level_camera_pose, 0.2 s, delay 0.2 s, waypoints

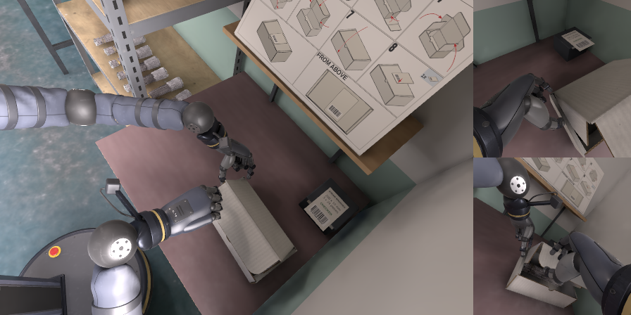R 7 567 179, 41 87 27, 75 -49 45, 17, tips 15 25 124, 15 70 125, 7 44 75, -10 40 66, -22 39 60. L 84 662 281, 6 85 -53, -90 -19 -39, 45, tips 15 -5 124, 15 -87 125, 6 -44 74, -10 -40 66, -22 -39 59. Base. Camera 1528, 11 88 46, 99 -13 0
R502642295541587527575451545017t500500500i500500500m500500500r500500500l500500500 L521666320506585447410481461045t500500500i500500500m500500500r500500500l500500500 B500500500

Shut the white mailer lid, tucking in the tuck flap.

R510641296540587527575451545026t500494500i500506500m500500499l500500499 L522667318504585447409481462044m499500500
